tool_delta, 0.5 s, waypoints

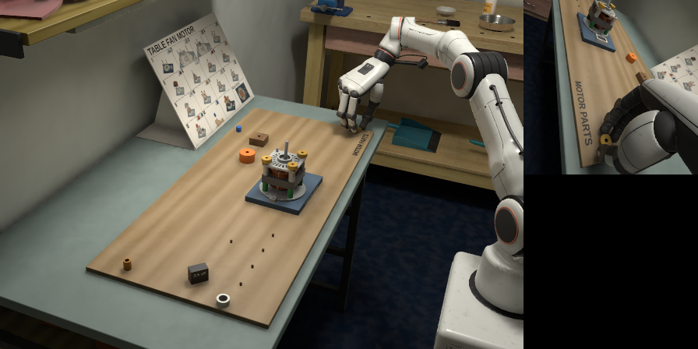R 313 732 1568, -1 100 -1, -87 -2 -50, 14, tips 22 48 177, 34 85 177, 9 82 178, -14 59 81, -31 59 73. Base. Camera 766, 2 50 86, 100 -4 0

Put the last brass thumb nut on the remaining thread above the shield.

R508520479500500500486t499508498i499497499m499495498r500502499l500500499 B500500500
